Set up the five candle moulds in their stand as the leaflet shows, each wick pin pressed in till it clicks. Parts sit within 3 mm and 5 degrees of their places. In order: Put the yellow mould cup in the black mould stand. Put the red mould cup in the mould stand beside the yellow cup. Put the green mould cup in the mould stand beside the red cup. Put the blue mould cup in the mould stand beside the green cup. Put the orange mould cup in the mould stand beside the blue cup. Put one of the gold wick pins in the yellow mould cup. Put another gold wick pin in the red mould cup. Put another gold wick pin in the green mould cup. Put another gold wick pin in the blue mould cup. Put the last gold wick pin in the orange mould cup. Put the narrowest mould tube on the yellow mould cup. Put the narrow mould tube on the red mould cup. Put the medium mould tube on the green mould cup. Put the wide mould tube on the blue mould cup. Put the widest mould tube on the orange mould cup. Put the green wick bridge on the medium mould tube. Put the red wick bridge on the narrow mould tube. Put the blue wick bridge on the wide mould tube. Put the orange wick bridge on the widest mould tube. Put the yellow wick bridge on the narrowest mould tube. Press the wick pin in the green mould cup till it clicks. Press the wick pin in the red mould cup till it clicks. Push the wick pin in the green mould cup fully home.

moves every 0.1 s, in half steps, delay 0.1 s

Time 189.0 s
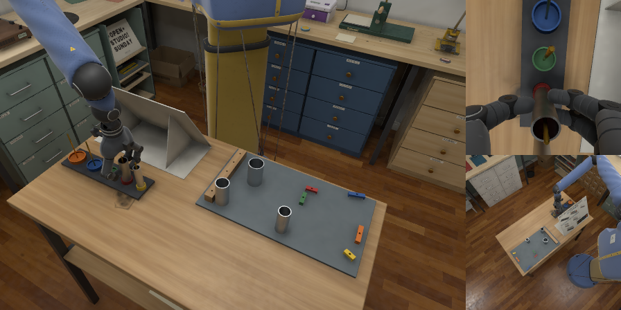C544 R419697436496600508545495589019t500477659i515515660m485522660e355552491

R495504505497500494500
R497504506497500494500
R497502504
hold
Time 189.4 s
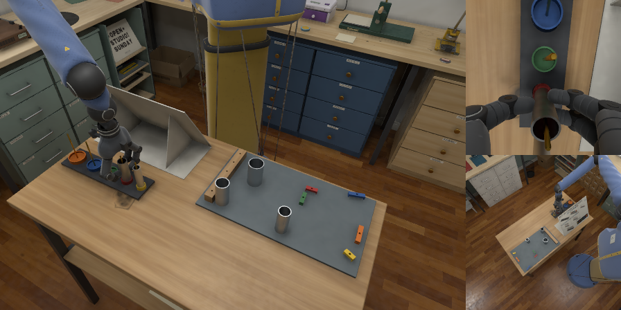C544 R418698437501600506545495589019t500477659i515515660m485522660e352552496

Rm500487493
Rt500509496
Rt500507497i500495497m500490495
Rt500502499i500498499m500497498
